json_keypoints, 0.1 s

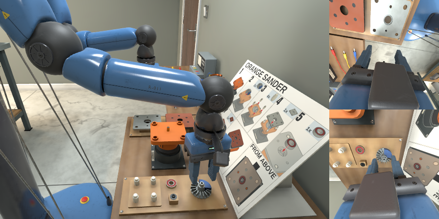R 568 -307 52, 0 0 -100, 99 14 0, 40. L 445 89 102, -1 0 -100, -100 5 1, 68. Base. Camera 424 -671 443, 11 87 -47, 99 -11 2
{"right": {"points": [568.4, -307.7, 171.6, 538.6, -311.7, 51.6, 598.1, -303.2, 51.6]}, "left": {"points": [445.7, 89.0, 222.5, 400.9, 91.0, 102.8, 488.8, 87.0, 102.2]}, "base": [0.0, 0.0, 0.000]}

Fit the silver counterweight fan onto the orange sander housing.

{"right": {"points": [568.6, -307.8, 164.2, 538.7, -311.4, 44.3, 598.3, -303.5, 44.2]}, "left": {"points": [445.8, 88.7, 222.5, 400.9, 90.7, 102.9, 488.8, 86.8, 102.2]}, "base": [0.0, 0.1, 0.000]}
